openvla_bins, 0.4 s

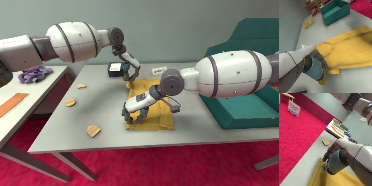R -26 130 515, -13 74 66, -99 -7 -12, 8, tips 22 44 154, 30 72 155, 6 72 155. L -62 -90 691, -21 76 61, -94 1 -34, 0, tips 22 -53 151, 29 -69 154, 6 -66 152. Base. Head -5 42. Camera 489, 0 -74 -67

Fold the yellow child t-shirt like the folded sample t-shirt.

126 128 130 128 136 118 73 128 117 128 128 139 128 128 139 128 128 128 128 128 128 128 1 128 128 128 128 128 128 128 128 128 128 128 128 128 128
